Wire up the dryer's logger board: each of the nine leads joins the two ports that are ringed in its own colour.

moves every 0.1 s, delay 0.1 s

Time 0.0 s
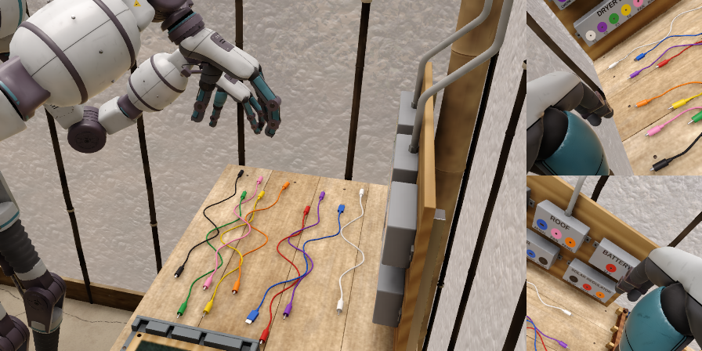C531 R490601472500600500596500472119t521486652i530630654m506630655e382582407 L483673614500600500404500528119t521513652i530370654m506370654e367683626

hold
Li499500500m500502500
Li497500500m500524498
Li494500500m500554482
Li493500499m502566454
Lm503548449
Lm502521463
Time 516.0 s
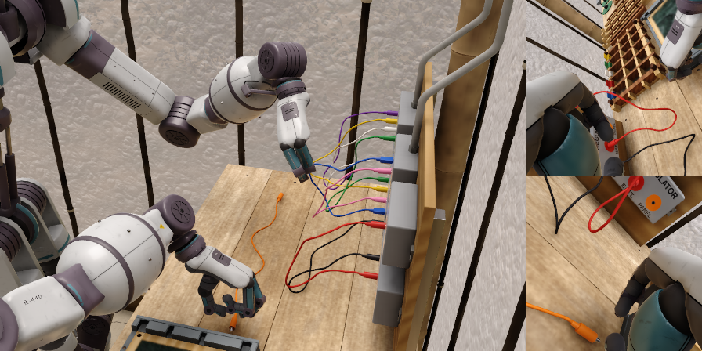C531 R487703448502598478598494481011t524536633i526581635m508554593e408626364 L526644498535593495505504600011t524464633i526419635m508445593e448659590

L486502523499491501500
L488513533499485502500
L492522539498482502500
L494524539498481501500e464521521
L497526539499481501500e463520518
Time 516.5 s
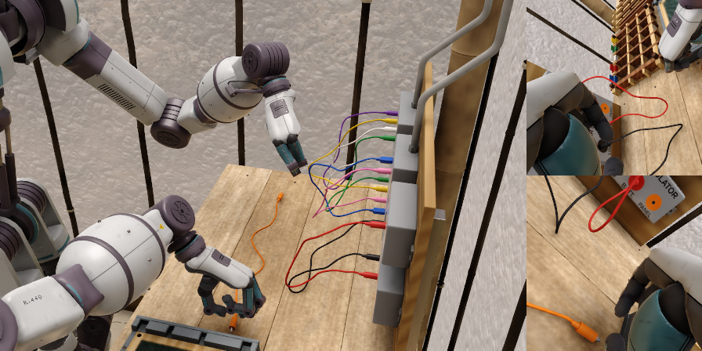C531 R487703448502598478598494481011t524536633i526581635m508554593e408626364 L520649512534594500483506598011t524464633i526419635m508445593e435667601

L497528538499481502500
L497527538499481501500
L497528539499480501500
L497528539499480501500
L498527539499481501500
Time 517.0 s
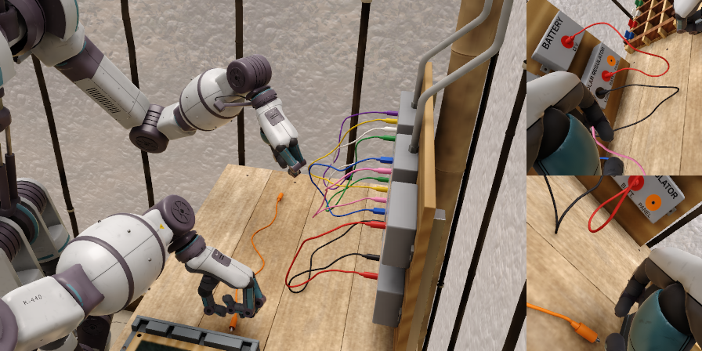C531 R487703448502598478598494481011t524536633i526581635m508554593e408626364 L519663532530595508451508587011t524464633i526419635m508445593e417675609

L498528538499481502500e466513506
L498527538499481502500e467513503
L498527538499481501500
L498527539499481501500
L497528539499481501500
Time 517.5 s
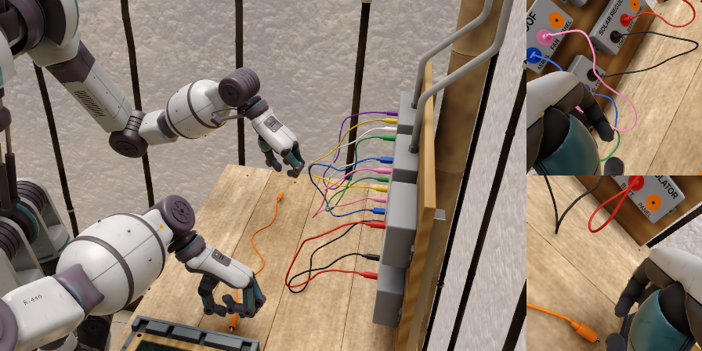C531 R487703448502598478598494481011t524536633i526581635m508554593e408626364 L518677551523596514425509566011t524464633i526419635m508445593e400680612

L498529539499481501500
L498530538500481501500
L498530537500481502500
L498531533500483501500
L499531528499486501500e480508489
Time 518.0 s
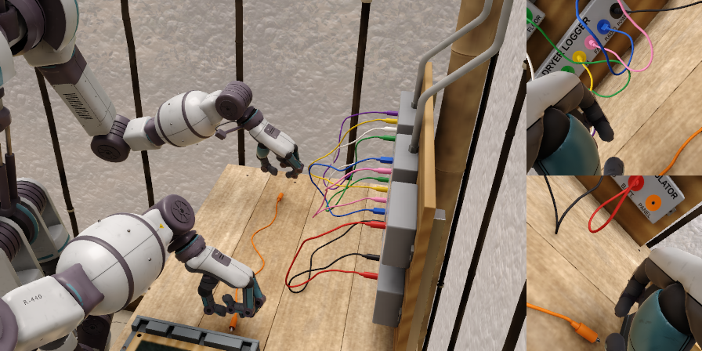C531 R487703448502598478598494481011t524536633i526581635m508554593e408626364 L517691571515597517408507538011t524464633i526419635m508445593e387684610

L499526516500492500500
L500517506
L500509500501499500500
hold
L500501499500500500500
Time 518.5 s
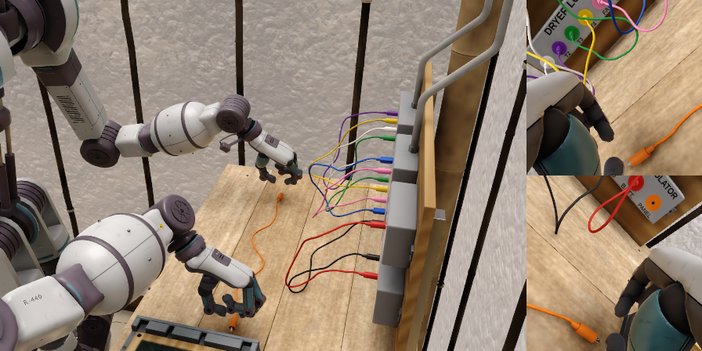C531 R487703448502598478598494481011t524536633i526581635m508554593e408626364 L517701577512598518404507528011t524464633i526419635m508445593e383686608

hold
hold
R500505504 L500506497
R501512509500500499500 L500513494
R501518513 L499520491500501500500
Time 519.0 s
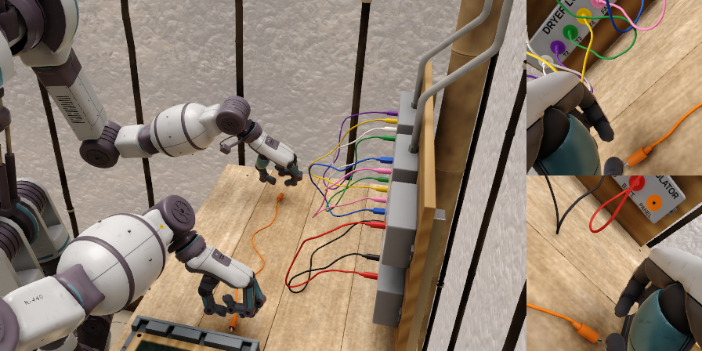C531 R487705449502598478598493481011t524536633i526581635m508554593e409628365 L517703576512598518404507528011t524464633i526419635m508445593e382686607

R502519513 L499521490
R501518509 L499520493
R500516506 L499517496
R500512502 L500512499
R500508500e502501502 L500509500
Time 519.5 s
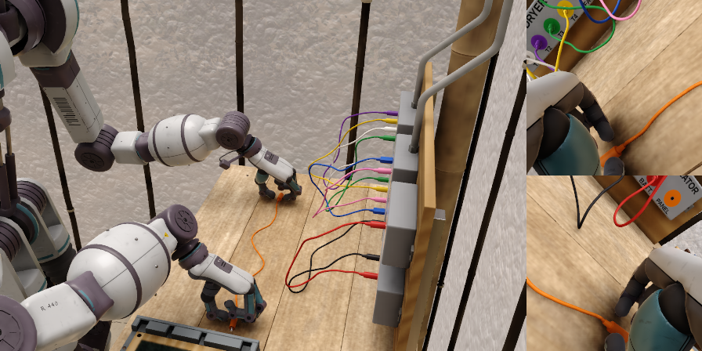C531 R488713454503598478598493481011t524536633i526581635m508554593e410634369 L516712573513598518404507529011t524464633i526419635m508445593e380687604

R500504500
hold
R500503499500501500500 L500503500
Rt501501500i500498499m500500499
Rt501504499i501494498m500500496 Lt499501501i500501500
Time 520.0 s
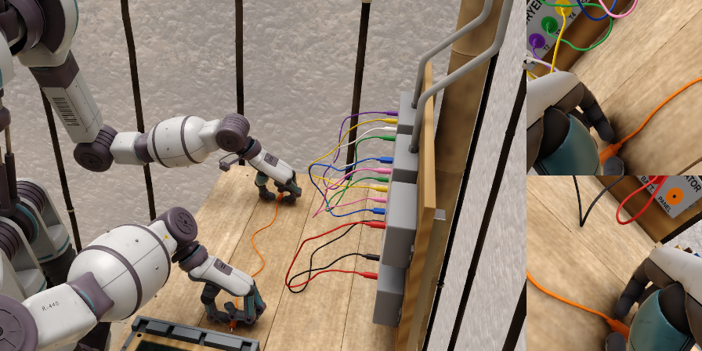C531 R487714454503598479598493481011t523537632i526581635m508554593e411634369 L516712573513598518404507529010t524463633i526419635m508445593e379687604

Rt502508498i502491497 Lt500499501i501504500
Rt502510497i502490496m500500496 Lt500497501i501505500
R502501500t501509497i501492497m500500496
Rt501507498i501494498m500500496 Li500504501
Ri501493498m500500496 Li500504500
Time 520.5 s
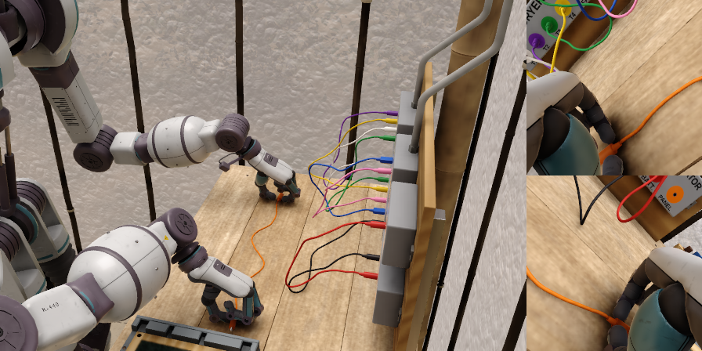C531 R487714454503598479598493480000t524544630i527572632m508554586e411634369 L516712573513598518404507529006t524461633i527424635m508445593e379687604

Rt501504500i501495499m500500496 Lt500498500i500504500
Rt501505499i501494498m500500496 Lt500497500i500505500
Rt501506498i501493497m501500496 Lt500497500
Rt501508497i501492497 L500502500t500496501i500504501
Rm500501498 Lt500501500i500500501
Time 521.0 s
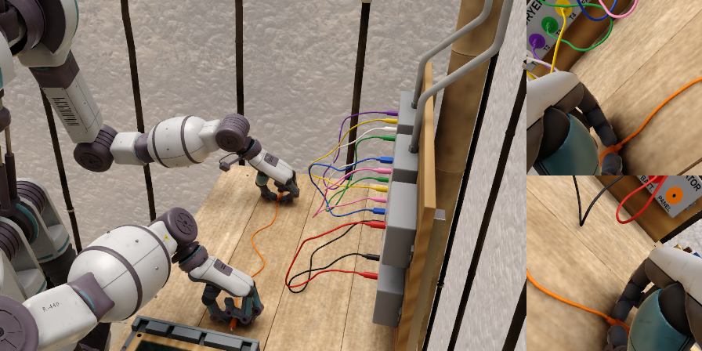C531 R488714454503598479598493480000t525544631i527572633m509555580e411634369 L516712572513598518404507529000t524458633i527429635m508445593e379687604

Rt501510497i502490496m500501498 Lt501497498i501503498m500500498
Lt502492496i502508496m500501496
Lt502489495i502511495
Lm500500496
Lt501489496i501511495m500500496
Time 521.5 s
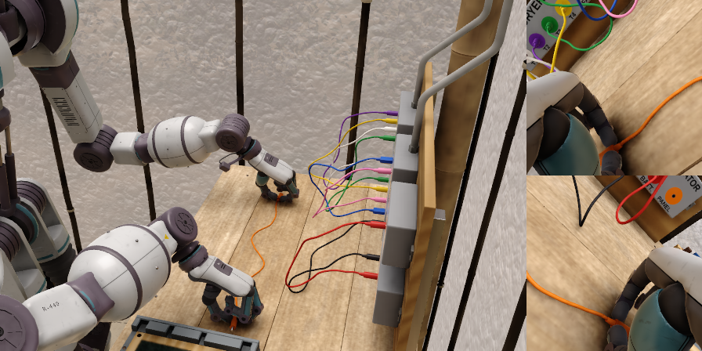C531 R488714454503598479598493480000t524545632i528572634m509556578e411634369 L516712572513598518404507529000t524456632i528430634m509446589e379687604

Li502511495m500500496
Lt501489495m500500496
Lm500500496
hold
R500501500 L500502500m500500496
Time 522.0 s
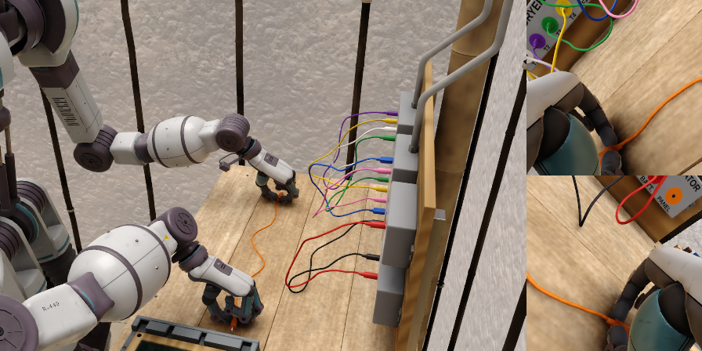C531 R488714454503598479598492480000t524545632i528572634m509555578e411634369 L516712573513598518404507529000t524456632i528430635m509446582e379687604

R500500500496499501500 L500501500504500499500
R500499500490498502500 L500500499512500497500
R501499501485497503500 L499499499518499495500m500498499
R501499501483496503500t501508496 L499499499521498494500
R501499502482496502500t501507497i501492496 L499500498521498494500
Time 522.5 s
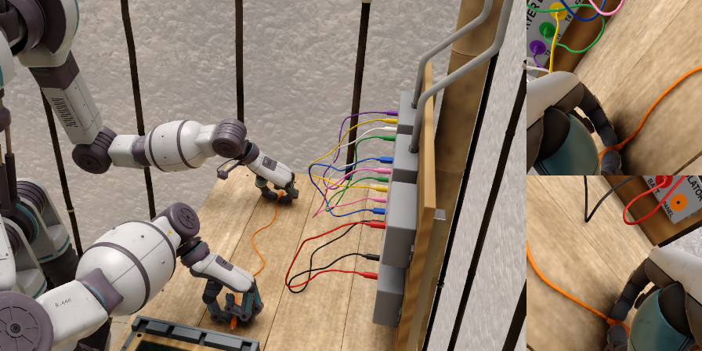C531 R488713453501593462599493485000t524545632i528572635m509556578e416637374 L516712573518591537404507529000t524456632i528430635m509444579e378689602

R500500501482496502500t501506497e521507520 L500500498521499494500
R499501502482496502500t501505498i500494497 L499501498521499494500
R500500501482496502500t501506498i501493496 L499501498521499494500t502491496i501510494
R499501502482497501500t501505498i501494497 L499503498521499494500t502490496i501511494
R500501501482497501500t501503499i501496498 L500502499521499494500
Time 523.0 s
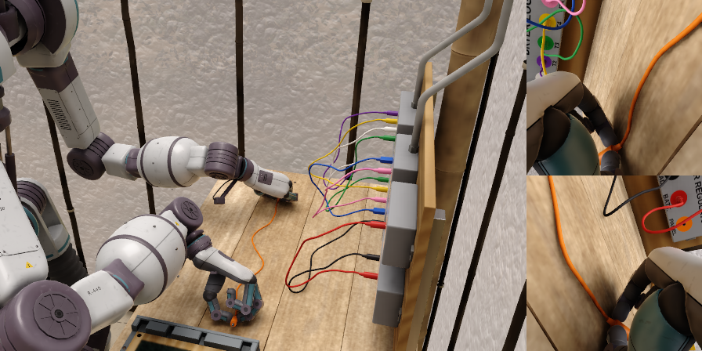C531 R488712452502577436600492494000t524545632i527572634m509556578e425640383 L517711574525570567404507529000t524456632i527430635m509444579e377690596

R500502501482497501500t501504499i501495498 L500500499516499496500
R500502501482496500500t501505498i501494497e518504520 L500495500509500498500
R500499501485497500500t500505498i500495497 L500489501500500500500
R500494501 L500483502492500502500t502491496i502510494
R500488500501499500500t500504498 L501480501487500504500t502495498i501507496m500500499
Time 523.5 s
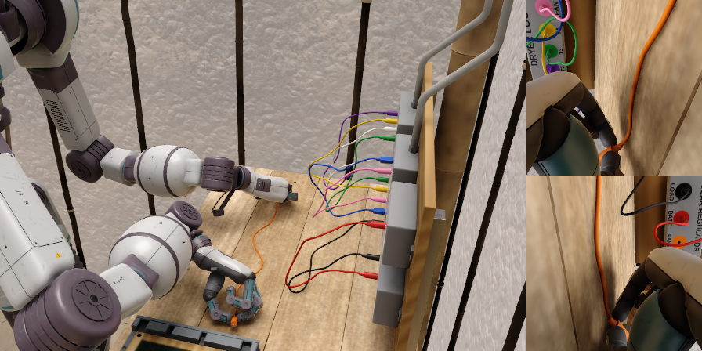C531 R488711452505559419600493501000t525544633i527572635m509555578e432642391 L517706574527562573404507529000t524456633i527430635m509444579e377690595

R499482499509499500500i501496498 L501480501486501504500i501506497
R500479498513499500500 L500485500489501503500t501494498i501507497
R499480498515499501500t501505498i501495498 L500492500494500502500t501495498i501506497
R500486499512499501500i501496498
Rt500504498 Lt501496498i501505497
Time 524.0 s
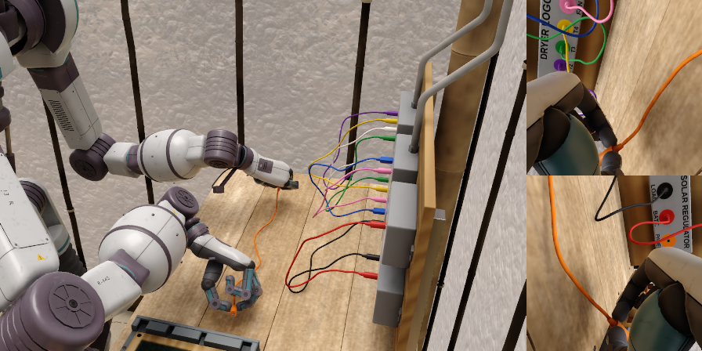C531 R488702452507573432600493502000t525544633i527572635m509555578e427636381 L517701573524574563404507529000t524457633i527430635m509444578e380690595

R500499500502500500500t501505497i501495497 L500501501500500500500
Rt500504498i500496498
Rt500505498i500495498
hold
Ri501495498
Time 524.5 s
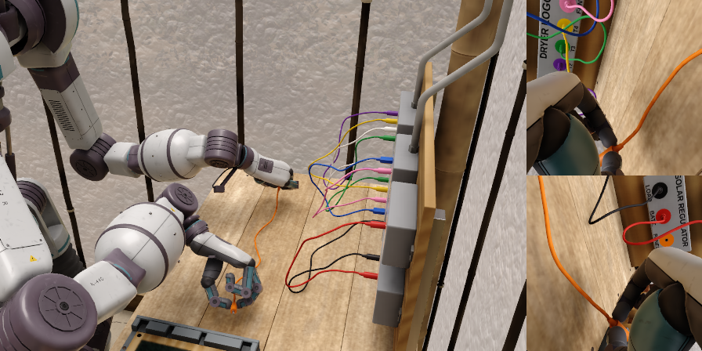C531 R488702452507574433600492502000t524544633i527572635m509555578e426636381 L517701574524574563404507529000t524457633i527430635m509444578e380690596

R500501500
R500502500
hold
hold
hold
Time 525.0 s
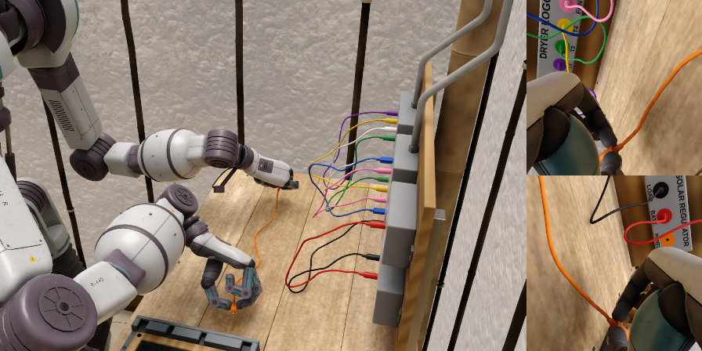C531 R488702452507574433600493502000t524544633i527572635m509555578e426636381 L517701574524574563404507529000t524457633i527430635m509444578e380690596

hold
Re493508501
Re484517501
Re477524503
Re476525504
Rt501506498i501494497e475524505
Rt501505498i501495497e475524506
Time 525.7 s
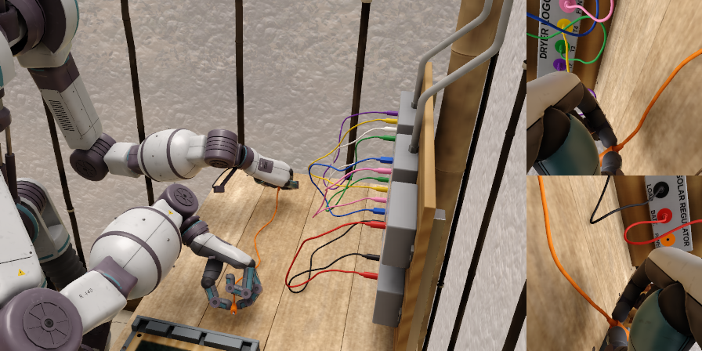C531 R488702452506574434600493501000t524544633i527572635m509556578e416647382 L517701574524574563404507529000t524457633i527430635m509444578e379690596

Re475524508
Rt501506498i501494497e474525509
Rt501505498i501495498e474525511
Rt501506497i501494497e474524512
Re474524514
